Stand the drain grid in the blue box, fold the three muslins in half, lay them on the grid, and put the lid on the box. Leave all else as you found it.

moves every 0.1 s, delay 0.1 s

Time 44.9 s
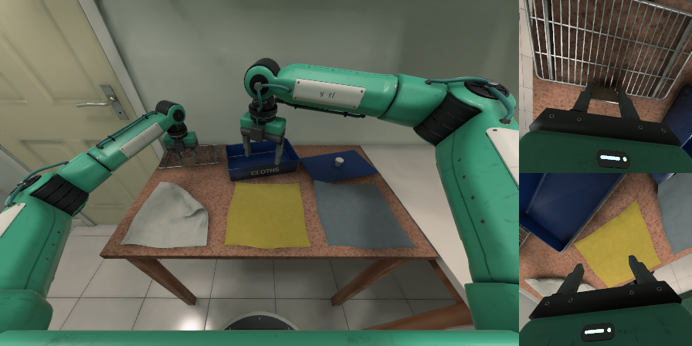C544 R505585352500600500589500455086e595537325 L425622392500600500598500518048e381581312 E500543

R522508492500515500500
R518506493500512500500
R511503495500507500500
hold
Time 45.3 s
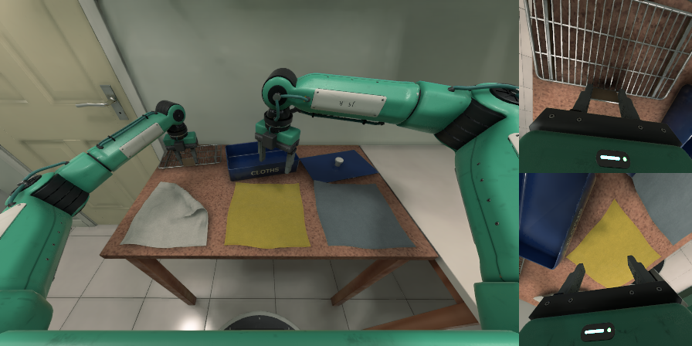C544 R513589349500600500578500438082e603538322 L425622392500600500598500518048e380581311 E500543

hold
R500499499500500500500
R501500499500501500497 L501496499
R505502497500504500500 L501483499
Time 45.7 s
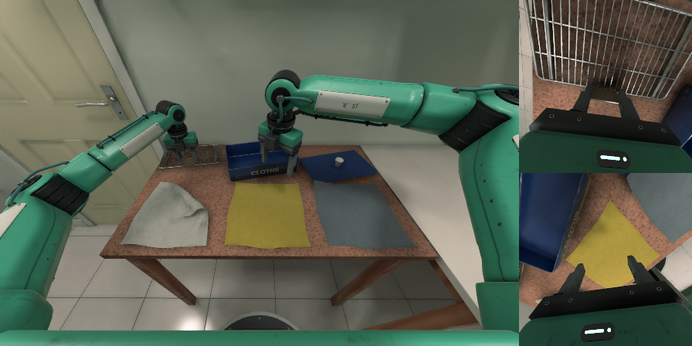C544 R513589349500600500577500437081e603538322 L425622392500600500598500518048e381581312 E500543

R510503495500507500495 L501467499
R515505494500509500500e513500494 L501454498
R517506493500511500496 L503450498e503472507
R518506493500512500500 L515457496e504467507
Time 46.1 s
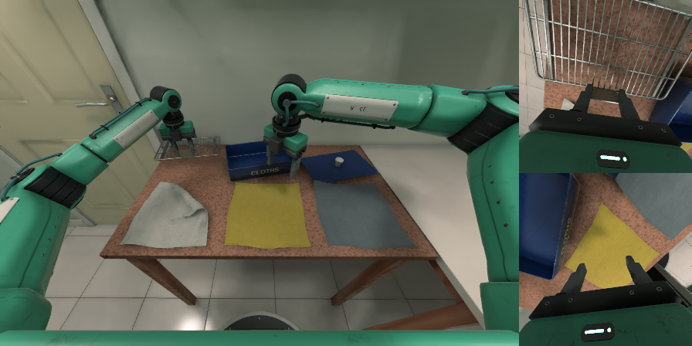C544 R519591347500600500569500427072e608538320 L425605392500600500598500518048e381573313 E500543

R518506493500513500497 L529469494e510470510
R518507493500513500500 L542484492e516483512
R518507492500513500496 L548495491500499500500e521492514
R518507492500512500500 L551501491e522490514
